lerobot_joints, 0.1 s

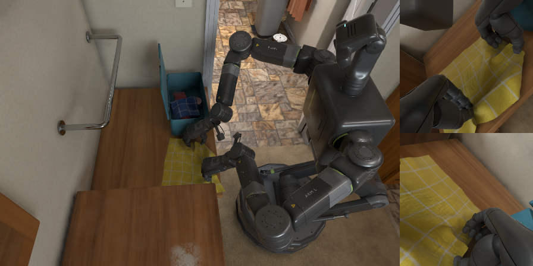R joints 98 24 -118 101 42 -58 90, 537 -64 20, 0 -5 -100, 99 14 0, 43, tips 15 18 124, 21 76 125, 4 76 125, -13 76 122, -28 77 109. L joints 86 37 -105 117 33 -71 89, 470 89 25, 0 0 -100, -99 12 0, 0, tips 15 -44 124, 19 -56 127, 4 -50 126, -13 -47 122, -28 -49 109. Torso joints 198. Base. Camera 544 628 1021, -2 -60 -80, -100 -1 3
{"right_j1.pos": 98.3, "right_j2.pos": 24.5, "right_j3.pos": -117.7, "right_j4.pos": 100.8, "right_j5.pos": 42.2, "right_j6.pos": -58.5, "right_j7.pos": 90.0, "right_grip.pos": 45, "right_thumb_x.pos": 14.9, "right_thumb_y.pos": 17.8, "right_thumb_z.pos": 124.4, "right_index_x.pos": 20.9, "right_index_y.pos": 75.7, "right_index_z.pos": 125.2, "right_middle_x.pos": 4.3, "right_middle_y.pos": 75.6, "right_middle_z.pos": 125.5, "right_ring_x.pos": -12.6, "right_ring_y.pos": 75.8, "right_ring_z.pos": 121.8, "right_little_x.pos": -28.0, "right_little_y.pos": 77.3, "right_little_z.pos": 109.5, "left_j1.pos": 86.3, "left_j2.pos": 36.7, "left_j3.pos": -104.8, "left_j4.pos": 117.1, "left_j5.pos": 32.7, "left_j6.pos": -70.7, "left_j7.pos": 88.9, "left_grip.pos": 0, "left_thumb_x.pos": 15.3, "left_thumb_y.pos": -43.5, "left_thumb_z.pos": 124.2, "left_index_x.pos": 18.9, "left_index_y.pos": -55.7, "left_index_z.pos": 127.0, "left_middle_x.pos": 4.2, "left_middle_y.pos": -49.9, "left_middle_z.pos": 126.0, "left_ring_x.pos": -12.7, "left_ring_y.pos": -46.8, "left_ring_z.pos": 121.6, "left_little_x.pos": -27.6, "left_little_y.pos": -49.2, "left_little_z.pos": 109.1, "t1.pos": 197.7, "forward.pos": 0.0, "left.pos": 0.0, "turn_left.pos": 0.0}

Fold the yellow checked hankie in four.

{"right_j1.pos": 98.7, "right_j2.pos": 24.5, "right_j3.pos": -117.5, "right_j4.pos": 101.0, "right_j5.pos": 42.7, "right_j6.pos": -58.7, "right_j7.pos": 89.7, "right_grip.pos": 45, "right_thumb_x.pos": 15.0, "right_thumb_y.pos": 17.9, "right_thumb_z.pos": 124.4, "right_index_x.pos": 21.3, "right_index_y.pos": 75.9, "right_index_z.pos": 125.6, "right_middle_x.pos": 4.4, "right_middle_y.pos": 75.8, "right_middle_z.pos": 125.6, "right_ring_x.pos": -12.1, "right_ring_y.pos": 76.0, "right_ring_z.pos": 121.6, "right_little_x.pos": -27.9, "right_little_y.pos": 76.6, "right_little_z.pos": 109.1, "left_j1.pos": 86.3, "left_j2.pos": 36.7, "left_j3.pos": -104.8, "left_j4.pos": 117.1, "left_j5.pos": 32.7, "left_j6.pos": -70.7, "left_j7.pos": 88.9, "left_grip.pos": 0, "left_thumb_x.pos": 18.4, "left_thumb_y.pos": -69.1, "left_thumb_z.pos": 111.9, "left_index_x.pos": 19.5, "left_index_y.pos": -34.9, "left_index_z.pos": 118.7, "left_middle_x.pos": 4.7, "left_middle_y.pos": -41.3, "left_middle_z.pos": 121.7, "left_ring_x.pos": -12.6, "left_ring_y.pos": -47.0, "left_ring_z.pos": 121.6, "left_little_x.pos": -27.5, "left_little_y.pos": -49.4, "left_little_z.pos": 109.1, "t1.pos": 197.7, "forward.pos": 0.0, "left.pos": 0.0, "turn_left.pos": 0.0}
